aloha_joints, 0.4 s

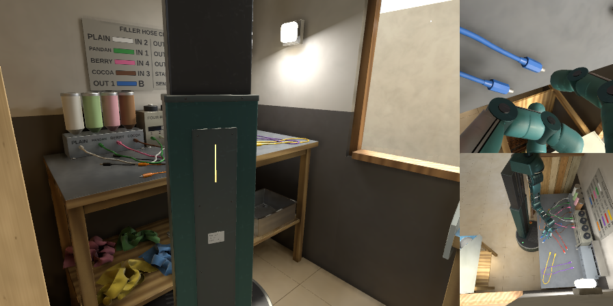R joints 39 -5 105 9 -105 62, 280 -221 77, -8 -49 -87, -14 -86 50, 35, tips 0 29 106, 21 12 152, -20 12 152. Torso joints 792. Base. Camera -789 169 298, 92 -31 -25, -32 -95 1
[0.683, -0.090, 1.829, 0.162, -1.826, 1.084, 0.23, 0.000, 0.029, 0.106, 0.021, 0.012, 0.152, -0.020, 0.012, 0.152, 0.792, 0.000, 0.000, 0.000]

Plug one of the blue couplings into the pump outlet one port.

[0.819, -0.021, 1.705, 0.231, -1.813, 1.070, 0.24, 0.000, 0.029, 0.106, 0.021, 0.012, 0.152, -0.021, 0.012, 0.152, 0.792, 0.000, 0.000, -0.001]
